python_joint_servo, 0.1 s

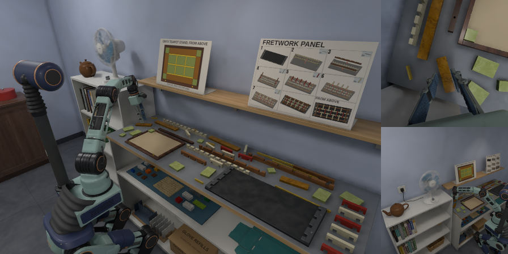R joints -33 40 7 59 -16 82 -82, 552 313 44, 11 -16 -98, -85 -53 -1, 40. Torso joints 118. Base. Camera -290 -993 694, 64 63 -43, 69 -72 -4
arm.servo_j([-0.573, 0.699, 0.114, 1.025, -0.277, 1.439, -1.427])
arm.gripper.move(0.040)
torso.move(0.118)
base.move(0.000, 0.000, 0.000)

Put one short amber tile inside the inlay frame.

arm.servo_j([-0.577, 0.697, 0.114, 1.071, -0.286, 1.394, -1.422])
